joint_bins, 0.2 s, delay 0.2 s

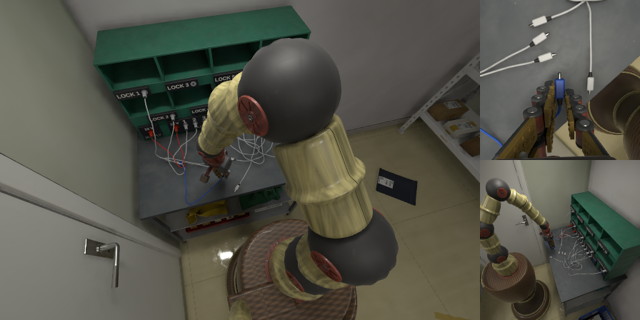R joints -25 4 32 117 -21 24 85, 435 141 906, 12 -11 -99, -66 -75 0, 12. Torso joints 223. Base. Camera 40 176 1697, 48 -13 -87, -26 -97 0

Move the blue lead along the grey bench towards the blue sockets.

130 134 133 122 128 125 146 0 128 128 128 128
